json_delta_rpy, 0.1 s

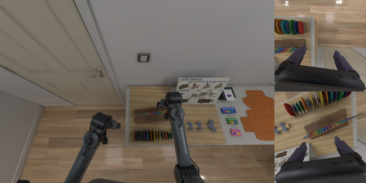R 435 -160 284, 0 0 -100, 0 100 0, 94. L 265 180 318, 0 0 -100, 0 100 0, 94. Base. Camera 218 8 1040, 39 5 -92, 13 -99 0

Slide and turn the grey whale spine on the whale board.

{"base": {"forward": 2.4, "left": -13.0, "turn_left": 2.7}}
